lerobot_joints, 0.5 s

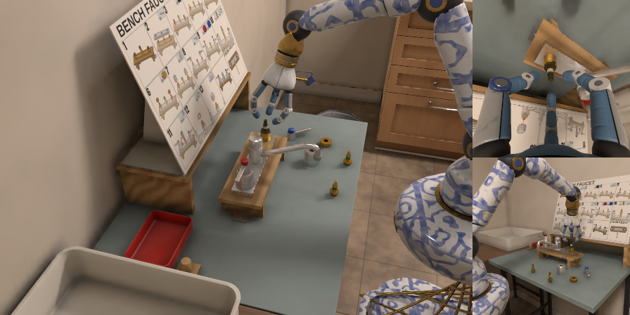R joints 44 30 28 88 2 54 -107, 578 -153 157, 26 18 -95, 5 98 20, 43, tips 0 -30 146, 26 15 146, -26 15 146. Torso joints 462. Base. Camera 463 954 871, 14 -78 -61, -99 -17 -2
{"j1.pos": 44.0, "j2.pos": 29.9, "j3.pos": 28.5, "j4.pos": 88.5, "j5.pos": 1.8, "j6.pos": 54.0, "j7.pos": -106.6, "grip.pos": 30, "thumb_x.pos": 0.0, "thumb_y.pos": -29.7, "thumb_z.pos": 146.2, "index_x.pos": 25.5, "index_y.pos": 14.7, "index_z.pos": 146.2, "middle_x.pos": -25.7, "middle_y.pos": 15.1, "middle_z.pos": 146.3, "t1.pos": 461.8, "forward.pos": 0.0, "left.pos": 0.0, "turn_left.pos": 0.0}

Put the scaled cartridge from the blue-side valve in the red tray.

{"j1.pos": 44.3, "j2.pos": 30.7, "j3.pos": 28.3, "j4.pos": 90.3, "j5.pos": 3.6, "j6.pos": 50.3, "j7.pos": -104.4, "grip.pos": 31, "thumb_x.pos": 0.0, "thumb_y.pos": -29.8, "thumb_z.pos": 146.2, "index_x.pos": 25.6, "index_y.pos": 14.8, "index_z.pos": 146.2, "middle_x.pos": -25.2, "middle_y.pos": 14.4, "middle_z.pos": 146.2, "t1.pos": 461.8, "forward.pos": 0.1, "left.pos": 0.1, "turn_left.pos": 0.0}
